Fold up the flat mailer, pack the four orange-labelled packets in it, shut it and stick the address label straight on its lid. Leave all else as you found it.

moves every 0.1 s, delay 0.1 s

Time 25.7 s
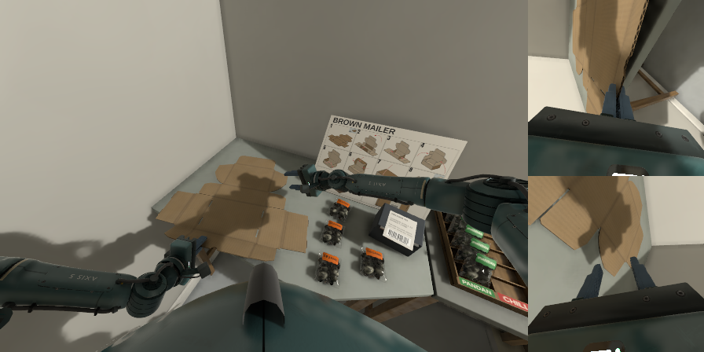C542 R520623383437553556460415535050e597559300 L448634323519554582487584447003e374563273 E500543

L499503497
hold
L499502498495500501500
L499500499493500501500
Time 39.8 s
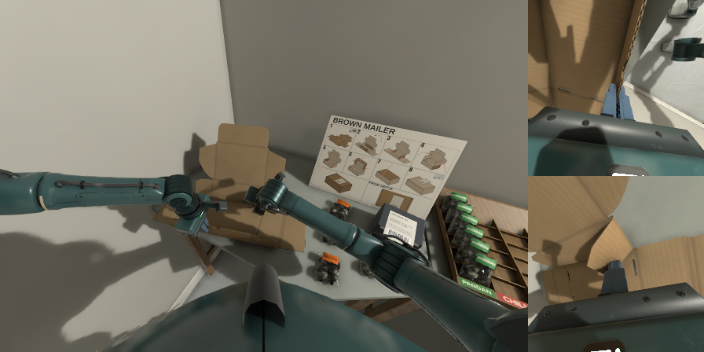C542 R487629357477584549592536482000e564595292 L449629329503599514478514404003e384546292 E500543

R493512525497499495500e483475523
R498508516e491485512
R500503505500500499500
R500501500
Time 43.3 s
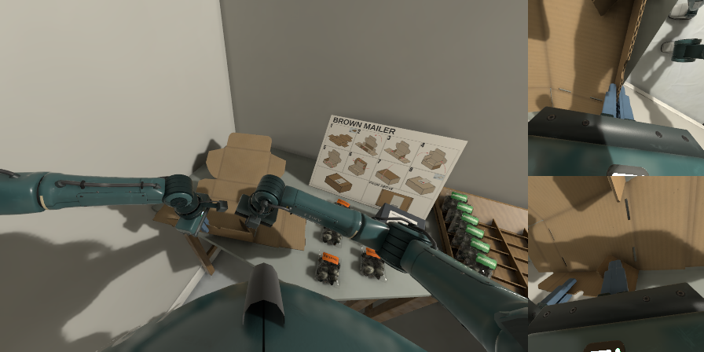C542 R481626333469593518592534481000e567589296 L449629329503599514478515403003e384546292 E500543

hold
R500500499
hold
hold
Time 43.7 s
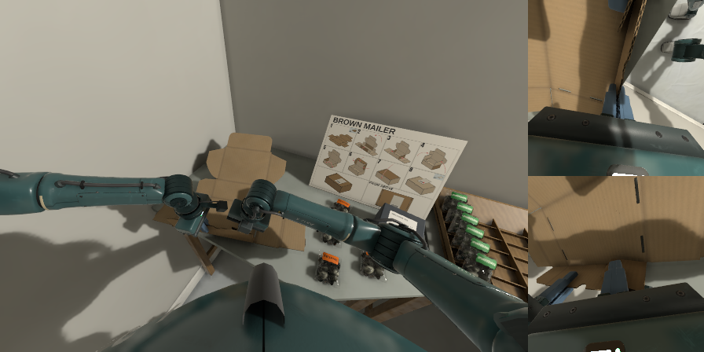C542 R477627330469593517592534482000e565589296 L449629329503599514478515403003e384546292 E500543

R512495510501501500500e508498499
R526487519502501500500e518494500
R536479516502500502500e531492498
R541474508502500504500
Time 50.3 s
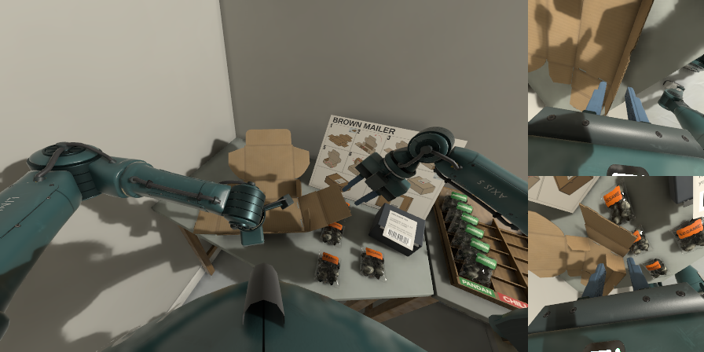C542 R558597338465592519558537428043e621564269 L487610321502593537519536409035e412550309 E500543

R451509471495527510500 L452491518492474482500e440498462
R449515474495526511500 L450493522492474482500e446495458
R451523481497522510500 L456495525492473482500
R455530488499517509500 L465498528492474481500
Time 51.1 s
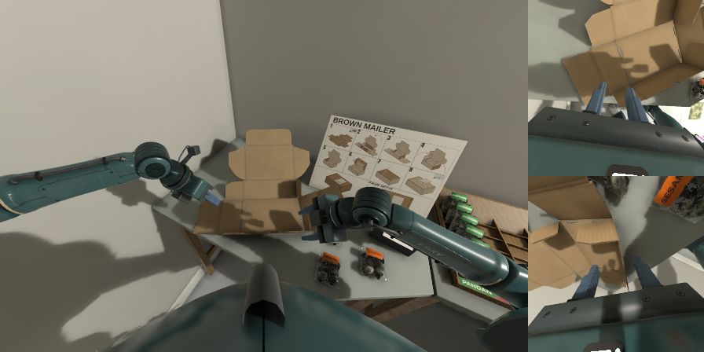C542 R524615325458584534505540408060e610583268 L456606342535590526585482450035e377551282 E500543

L491515545492478475500
R501500500 L492518548492478476500
L494521550491478476500e517523512
L496522548492479478500e521524514
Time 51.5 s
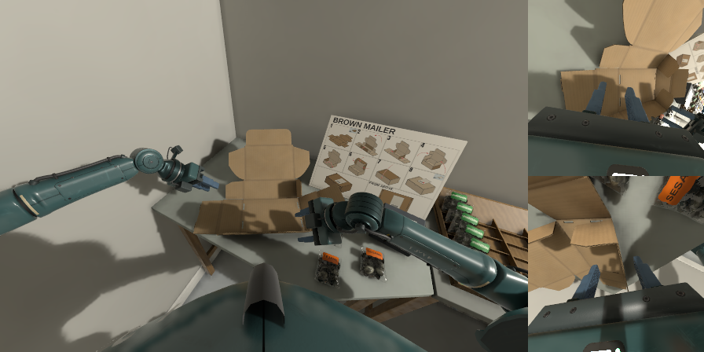C542 R523617326458584535505541409060e609585268 L451613361557576531582445484035e379559282 E500543

L498514530496487486500
L500505510
hold
L502500499500500501500
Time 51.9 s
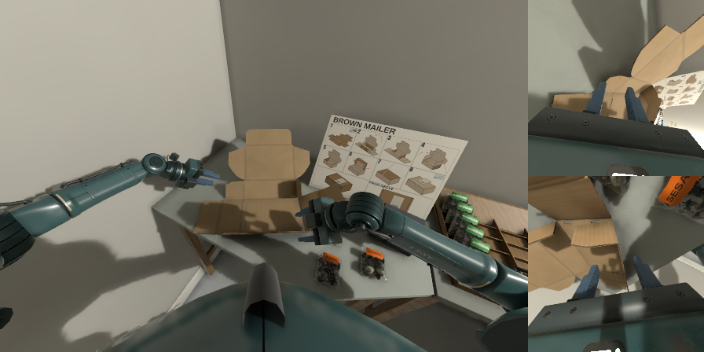C542 R523617326458584535505541409060e609584268 L449619374566565538569428504035e385566286 E500543

hold
hold
hold
hold
hold
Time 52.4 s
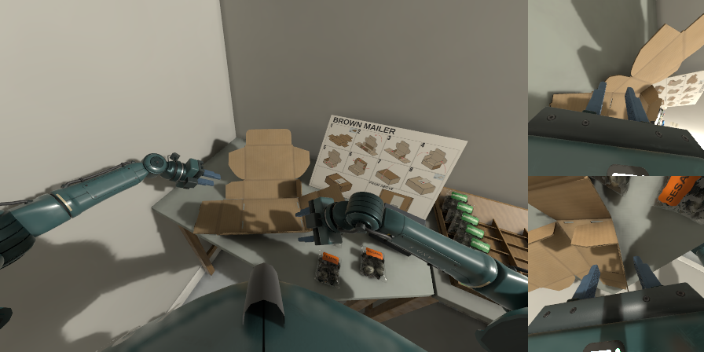C542 R523617326458584535505541409060e609584268 L450619374565566538570429504035e385566286 E500543

L501499500
hold
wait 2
R494510499501501501500
R487520498502503501500
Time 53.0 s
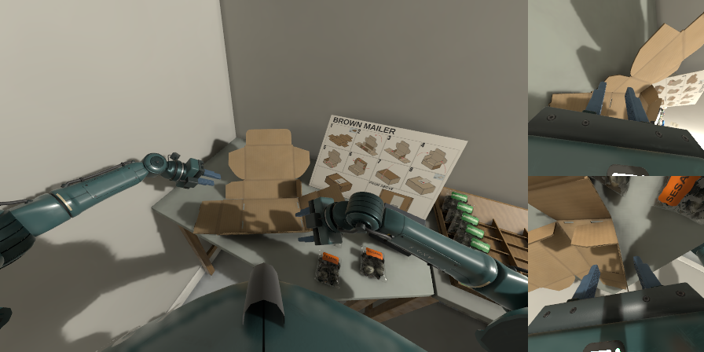C542 R523617326458584535505541409060e609584268 L450618374565566538570429504035e385566286 E500543

R485524501
R486524505
R488524510
R490521512
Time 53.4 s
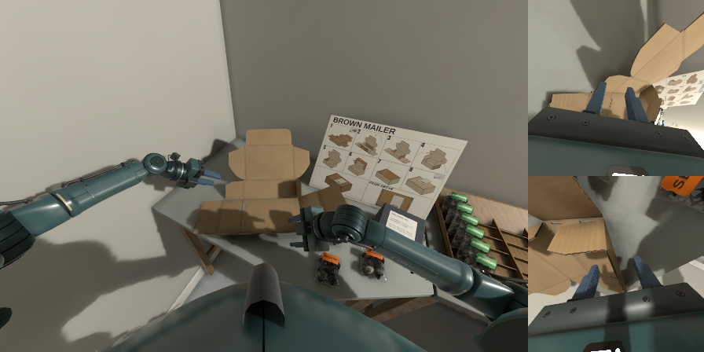C542 R517626326458583537503542409060e604591267 L450618374565566538570429504035e385566286 E500543

R494512508
R498504503
hold
hold
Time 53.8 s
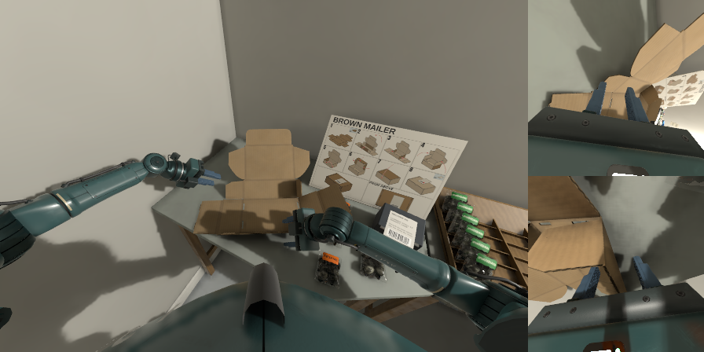C542 R514632330458583537503542409060e600593268 L450618374565566538570429504035e385566286 E500543

R501499500500500500460 L499500500500500500465
R501500500500500500460
R500500500500500500460 L500500500
R500500500500500500460
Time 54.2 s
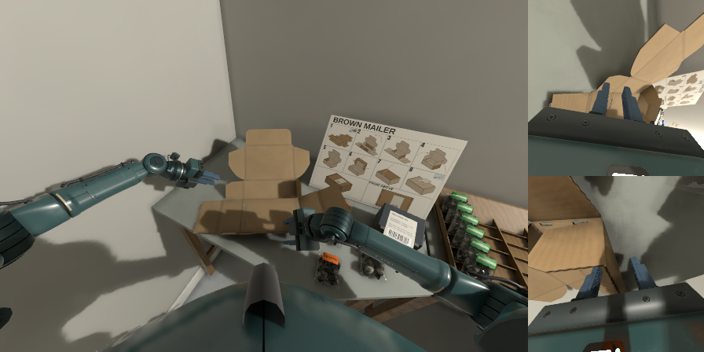C542 R514632330458583537503542409047e600593268 L450618374565566538570429504019e385566286 E500543

R500500500500500500460
R500500500500500500466
hold
hold
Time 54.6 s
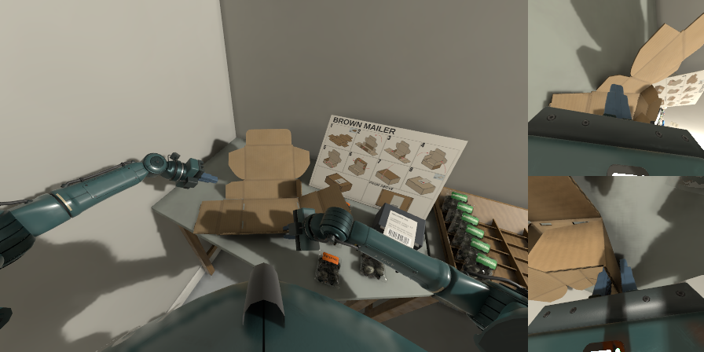C542 R514632330458583537503542409011e600593268 L450618374565566538570429504000e385566286 E500543

hold
hold
R500501500497500500500
R500501504484500499500
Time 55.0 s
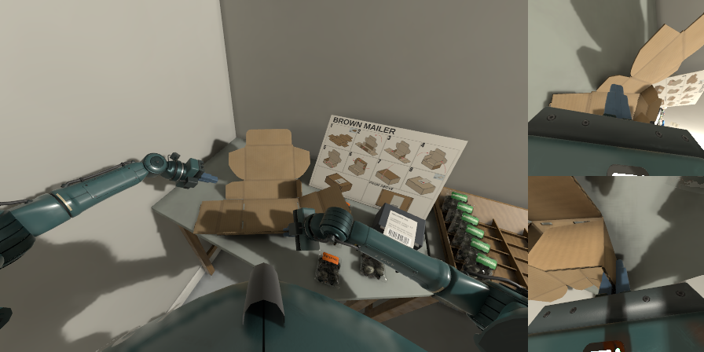C542 R514632330458583537503542409003e600593269 L450618374565566538570429504000e385566286 E500543

R500501507471500499500e480495532
R500501505478500499500
hold
hold
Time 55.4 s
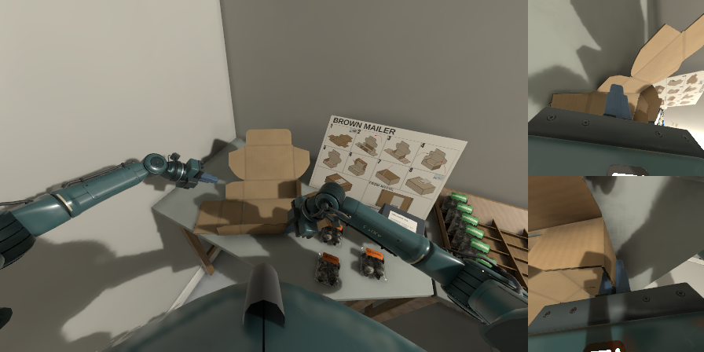C542 R514632332459590512503514401003e595592278 L450619374565566538570429504000e385566286 E500543

hold
L503516519500501500500
R500503500 L509532536500502500500
L522540531500502500500
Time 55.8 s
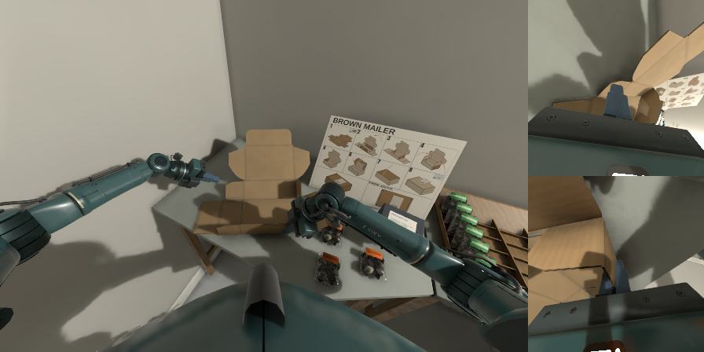C542 R514632332459590512503515401003e595592278 L451623380565566537570429503000e388568288 E500543

L530539517500501500500
L523525499
L511507486499500499500
L502499476499501499500
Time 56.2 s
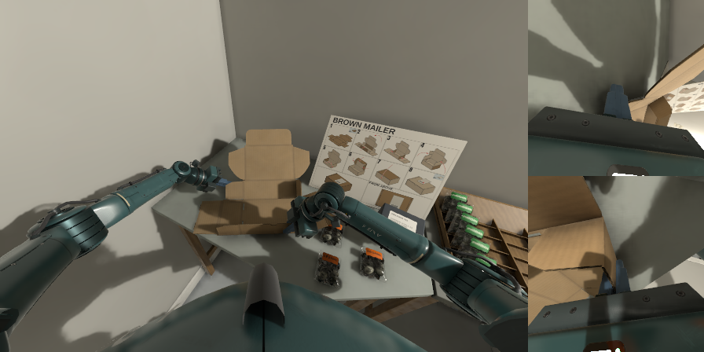C542 R514632332459590512503514401003e594592278 L460635384566565536569428502000e404576296 E500543

L503501468498502499500e474497484
L505504463498502499500
L506509460497503499500
L508509463499501500500
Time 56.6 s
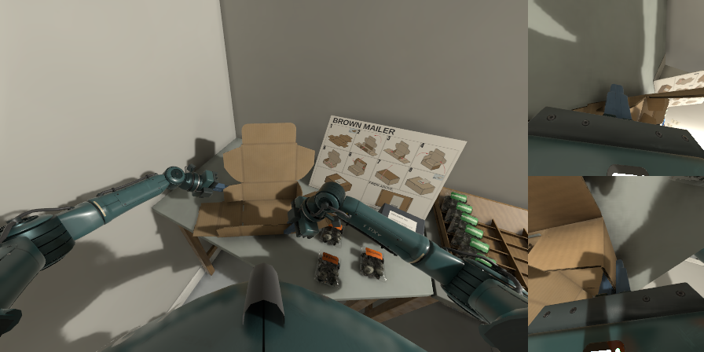C542 R514632332459590511505514401003e595592278 L461634372568564534568427502000e394574290 E500543

L508498472502498502500
L512498476502497507500
L515497482503497510500
L519496486503497512500
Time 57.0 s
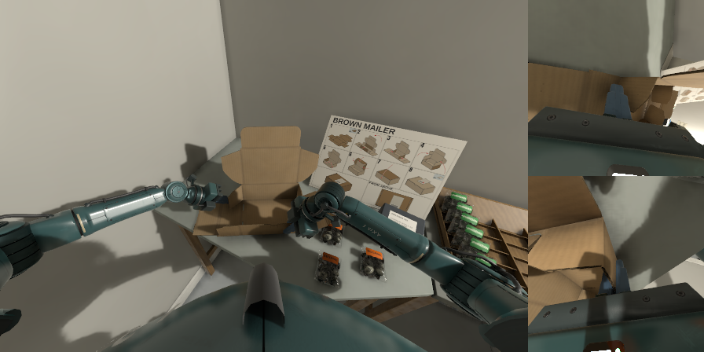C542 R514632332459590511504514401003e595592278 L465633360563568538573431502000e386571284 E500543

L523495491503498515500
R500503501500501500500 L527493498503498518500
L527493507502498519500
L526495514501498518500
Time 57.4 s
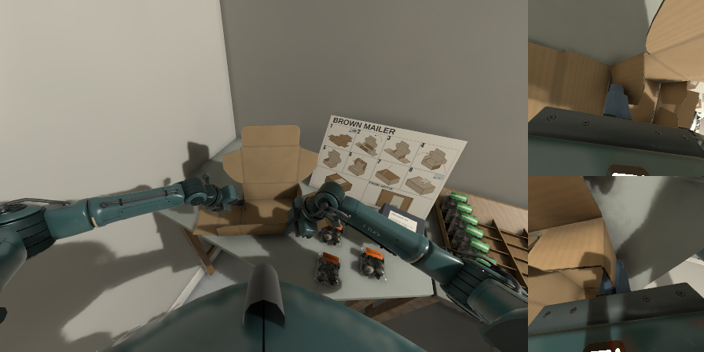C542 R514632332459590511504514401003e595592278 L476631358544578544587450502000e390567291 E500543

L524499519500499515500
L521504522499500512500e539494525
L516509524498501508500
L511512523498501506500
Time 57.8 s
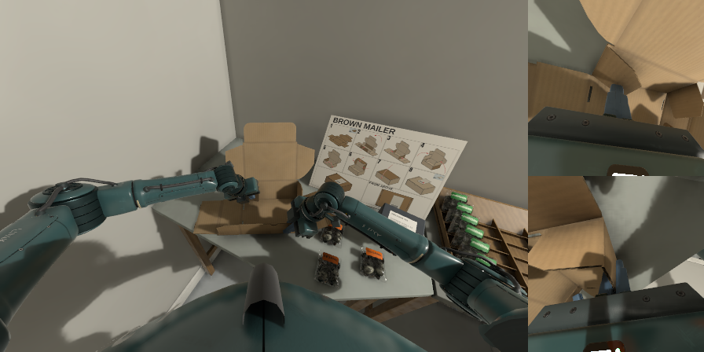C542 R514632332459591512503514401003e594592278 L485631366526586544595470503000e407566303 E500543

L506508514
hold
hold
hold
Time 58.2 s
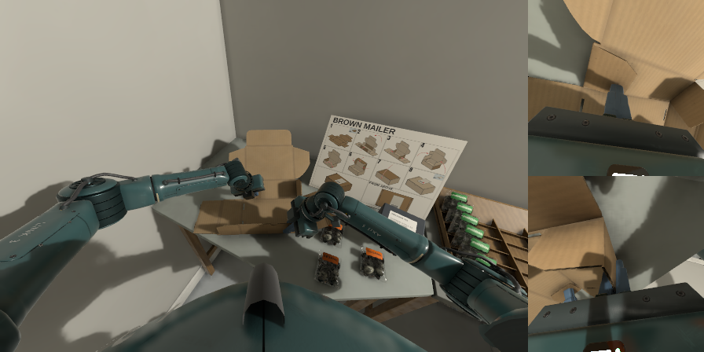C542 R514632332459591512503514401003e594592278 L487633371523588543596473503000e415566306 E500543

L490490488500500498500
L479480476499500496500
L467478470498501494500
L461483466497502494500e448487473
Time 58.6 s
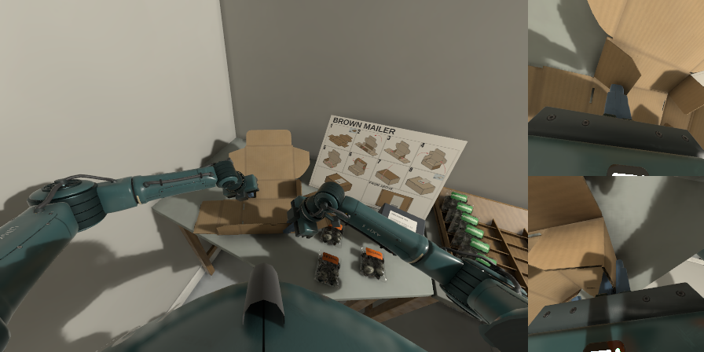C542 R514632332459590512503514401003e595592278 L482628364527587542595469503000e407565303 E500543

L458488463495502495500
L457492462494502496500
L458497459495501498500
L461500455496501501500
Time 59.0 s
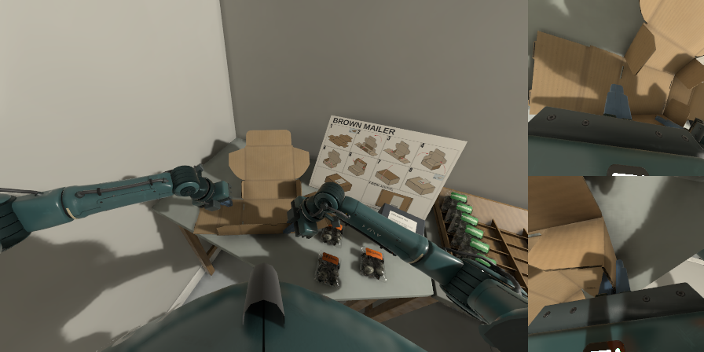C542 R514632332459590512503514401003e594592278 L463623348534587536593463503000e386560290 E500543

L469503451496501502500
L480507450495502502500
L502515456494502502500e493501489
L523520468493502501500e508510510
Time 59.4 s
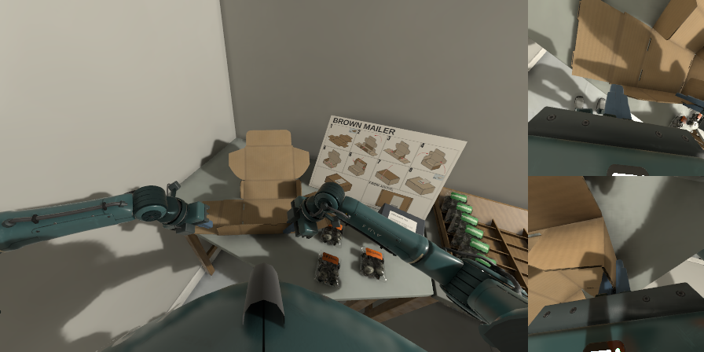C542 R514632332459590512503514401003e595592278 L453625327532590530594465503000e373556274 E500543

L529513492494502500500
L524503514496502500500
L515497527497501500500
L508495531497501500500
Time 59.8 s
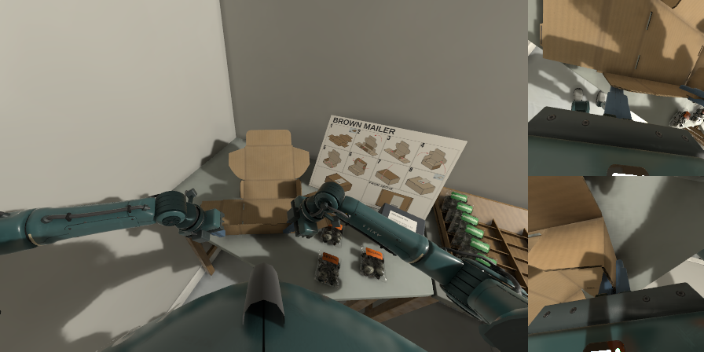C542 R514632332459590512503514401003e594592278 L464629326533592522594466503000e379560281 E500543

L510495531
L517495528499501499500
L525497520497501499500
L530499512496501500500e526501523
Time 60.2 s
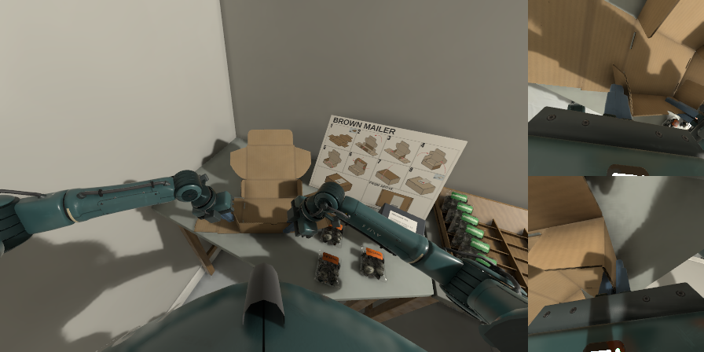C542 R514632332459590512502515401003e594592278 L469627338534592518594465503000e386561290 E500543

L532500503497501500500
L532501494498501500500
L528502484498501500500
L522503479498500500500
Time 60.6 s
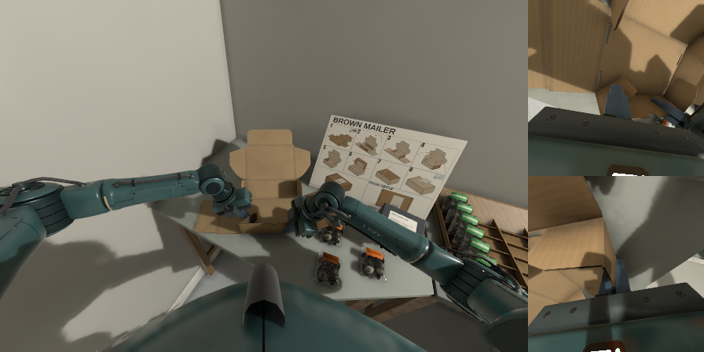C542 R514632332459590512503515401003e595592278 L483627338533593513594466503000e397562299 E500543

L512503485
L504501494
hold
hold
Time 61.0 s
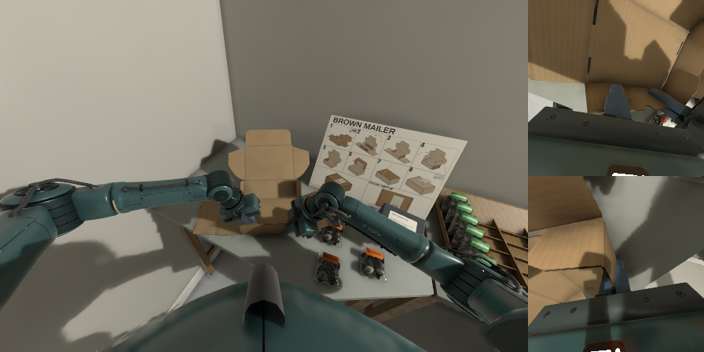C542 R514632332459590512504514401003e595592278 L488628333533594512594466504000e400564300 E500543

L490495511
L478488522501500499500
L468479524505499497500
L462475518507498496500e466483480
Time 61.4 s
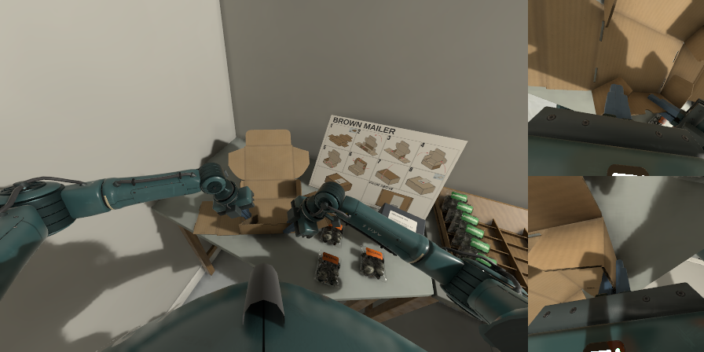C542 R514632332459590512504514401003e595592278 L481624339534593514594465503000e397562299 E500543

L456476513508496494500e461484471
R500502500 L453481508508496492500e459489462
R500501500500501501500 L450491503508496493500e462491458
R501499500500501502500 L448499500508496494500
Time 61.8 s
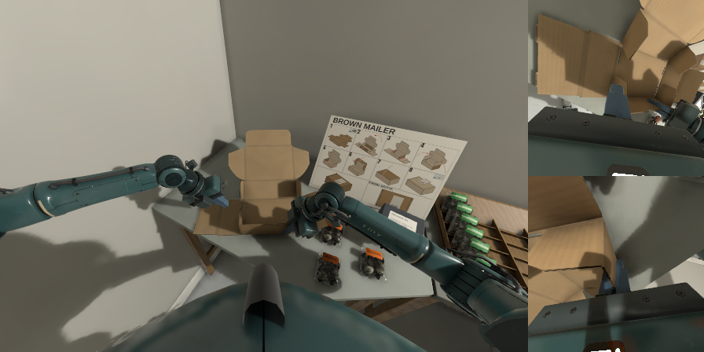C542 R514632332459590512504514401003e595592278 L462615344542587527590456503000e382556287 E500543

R501497500499500504500 L448504499507496494500
R502494500499500506500 L449508499506497494500
R502494500500500507500 L452515499505497494500
R502494500500501507500 L458524499503498493500
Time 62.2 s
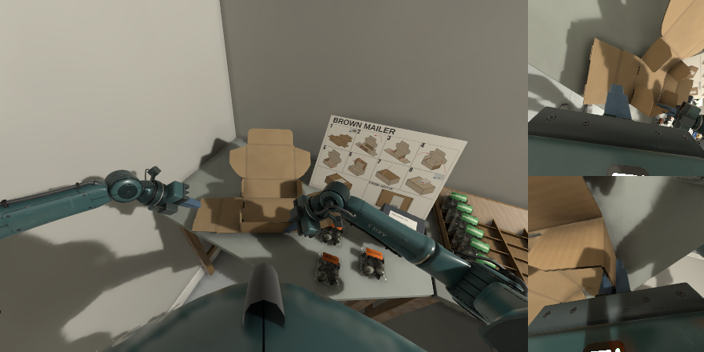C542 R515630332453588511503514401003e596591277 L439617343548579537585447503000e369553268 E500543

R501496500500501505500 L472533500501499494500
R501498500500500503500 L488537501501500496500
R500500500 L505533501
L515524500500500499500
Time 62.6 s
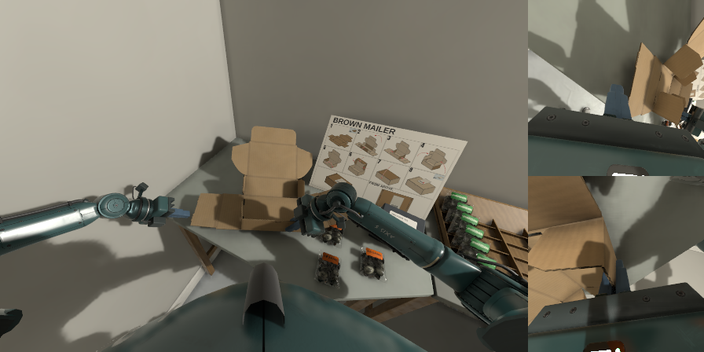C542 R515629332448585511501514401003e599591274 L430632342554574539580440502000e368556262 E500543

L523513500e507506514
R499501500500500499500 L526501502
R498503500500500496500 L522478506500500501500
R497505500500500493500 L518460508499500503500
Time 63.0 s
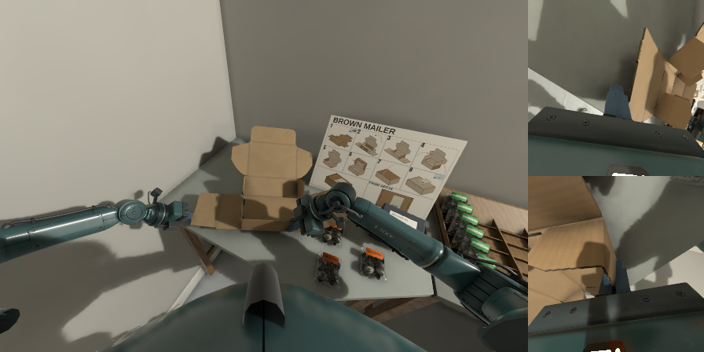C542 R515629332449585512501514401003e598591274 L440635343554574539580440503000e370559267 E500543

R497508500500499492500 L524457505499501510500
R498510500500499493500 L534462502499501517500
R500507500500499496500 L541468501499500521500
R500503500 L544471502499500522500
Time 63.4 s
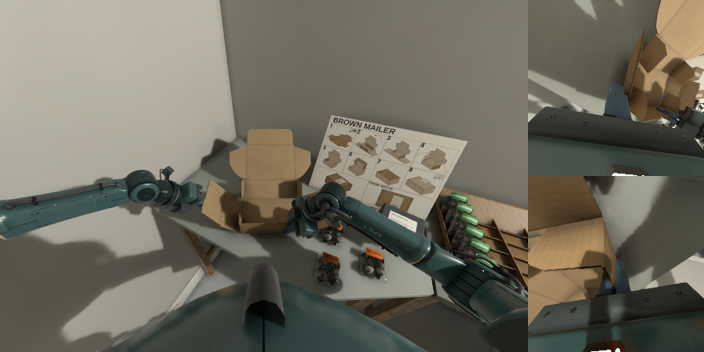C542 R514632332459590512503515401003e595592278 L451617346540583538590456502000e373554274 E500543

L544480502499500522500
L538489501499500519500
L509502500500500504500e511498511
L478513499500500488500
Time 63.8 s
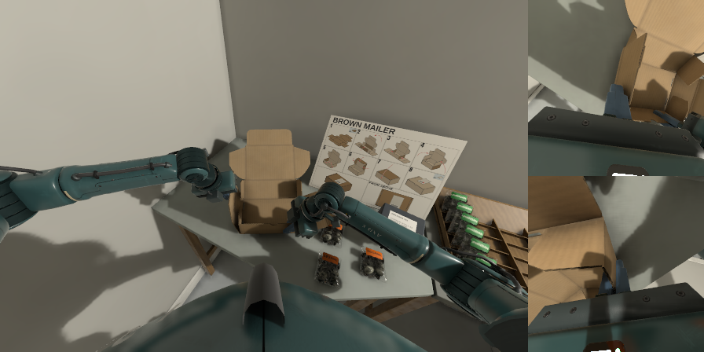C542 R514632332459590512503515401003e594592278 L468609347516591538598482503000e389553296 E500543

L458519499500500478500
L455518499501500476500
L470510500501499484500
hold
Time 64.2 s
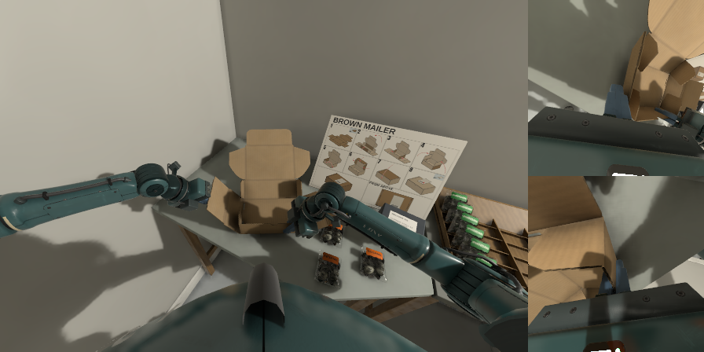C542 R514632332459590512503515401003e595592278 L451617346540583539589455503000e375554279 E500543

R501502500499500500500
hold
L500500500
R501502501495500500500 L490500504499502500526
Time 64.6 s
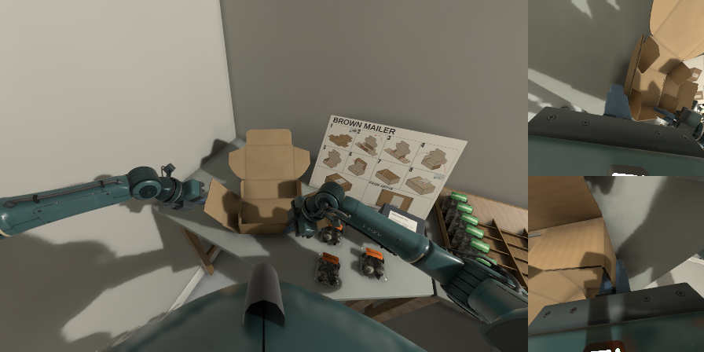C542 R514632332459590512503514401003e595592278 L451617346542582539588453503000e373554275 E500543

R500502502488500499500 L473501510498504499500
R500502503487500499500 L467495514498510503500
L476483512500519511500
R500502500498500500500 L488476509503526517500e507487516
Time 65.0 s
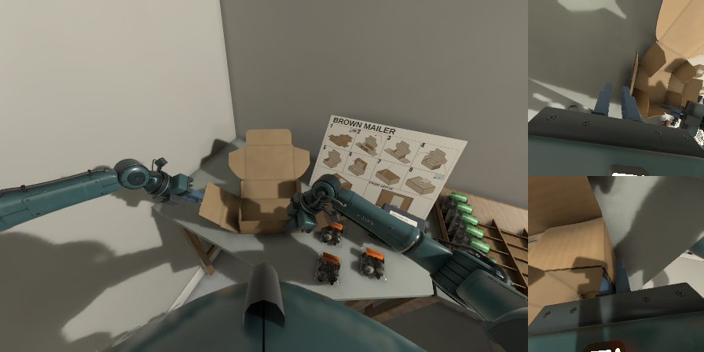C542 R514632333459591500503501400003e592591282 L440615350543584532590456494024e372553274 E500543

L494476509504528518500e510486520
L499482510503528517500e514488524
L507488512502529516500
L515492514501530515500
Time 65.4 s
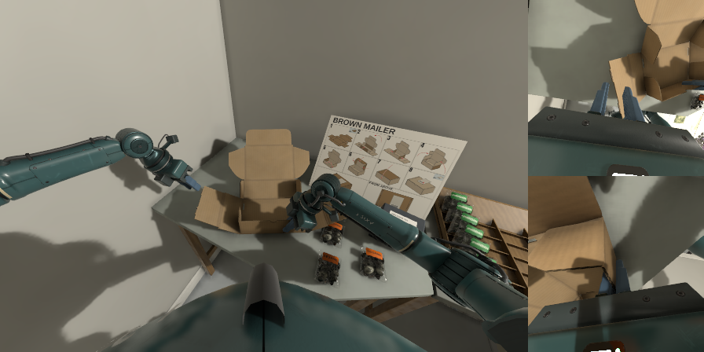C542 R514632333459591499503501400003e591591282 L439606354531593520587480454026e376547282 E500543

L523494515501530514500
L529495515501529514500
L532496516501529514500
L535502518501530513500
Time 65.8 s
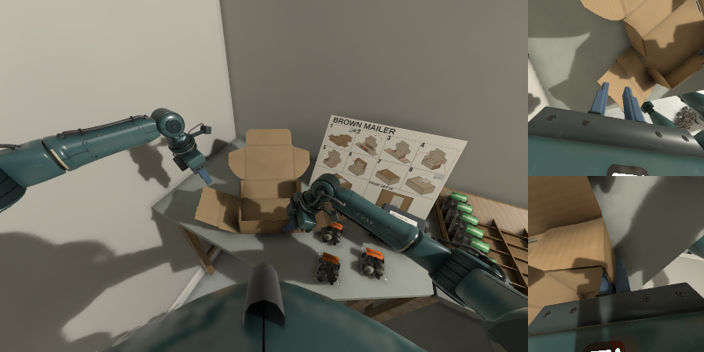C542 R514632333459591499503501400003e591591282 L449603361517598509560497420026e389545297 E500543

L538508519500531511500e551496530
L541515520498530509500
L544522520497529508500
L536521515498522505500
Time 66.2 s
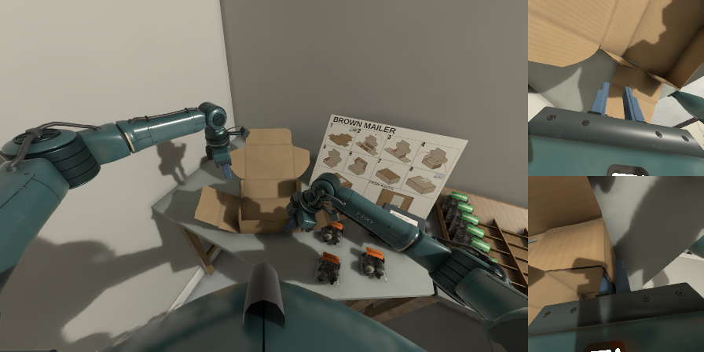C542 R514631333459591499503501400003e591591283 L466607369503600502518501402026e412543310 E500543

L517511507499511502500
hold
L499500500501500500500
hold
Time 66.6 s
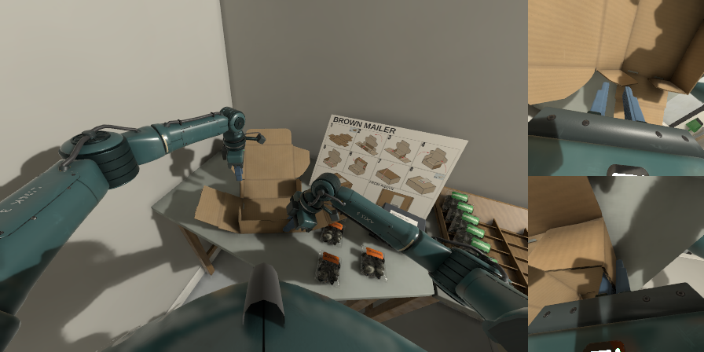C542 R514631333460591499503501400003e591591283 L473611372500600499503499400026e427546314 E500543

hold
L501511498
L501520495
L501518489
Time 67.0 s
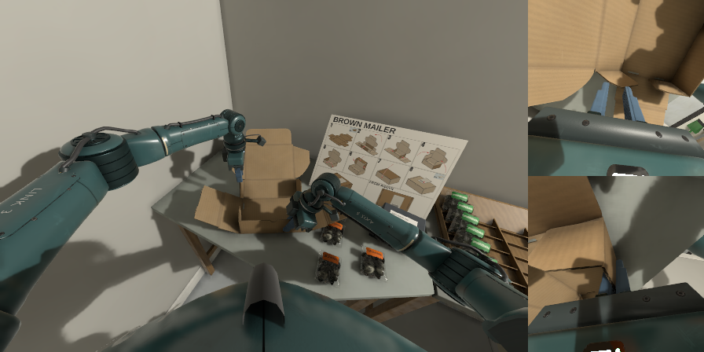C542 R514631333460591499503501400003e591591283 L473614371500600500503500400026e426547314 E500543

L500509483
L500503478e482498496
L500504474e482496496
L501506474e483500495
